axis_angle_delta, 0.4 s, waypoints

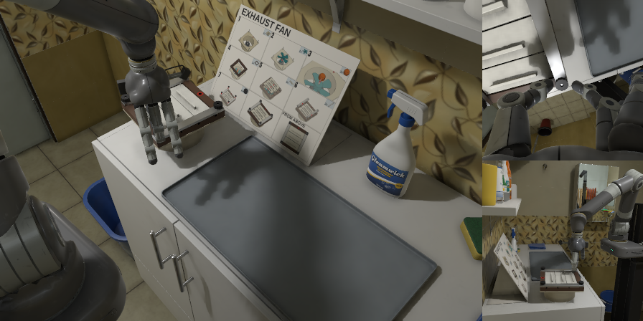R 484 219 125, -3 -5 -100, -51 -86 6, 34, tips 0 -30 176, 30 122 159, 0 28 178, -30 122 160. Camera 26 -463 809, 53 47 -71, 65 -76 -2

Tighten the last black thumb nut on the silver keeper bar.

position: 0.1 0.1 0.1; rotation: -0.01 0.00 1.00 17.0; gripper: 3.5; thumb: 0.0 0.0 0.0; index: 0.0 0.2 -0.2; middle: 0.0 0.0 0.0; ring: 0.0 0.2 -0.2
